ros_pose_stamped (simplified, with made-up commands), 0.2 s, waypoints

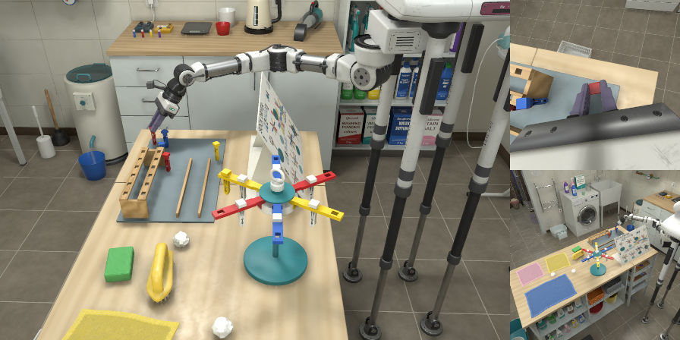R 990 -83 943, 57 21 -79, 35 -94 0, 19. Base. Camera 693 1379 1741, -4 -82 -57, -100 6 -1
pose: {position: {x: 0.9897, y: -0.0835, z: 0.9435}, orientation: {x: -0.931, y: -0.167, z: -0.319, w: 0.057}}
gripper: {position: 0.0187}
base: {forward: 0.0000, left: 0.0000, turn_left: 0.000}

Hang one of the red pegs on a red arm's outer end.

pose: {position: {x: 0.9891, y: -0.0811, z: 0.9955}, orientation: {x: -0.931, y: -0.167, z: -0.319, w: 0.058}}
gripper: {position: 0.0000}
base: {forward: 0.0004, left: 0.0004, turn_left: 0.000}
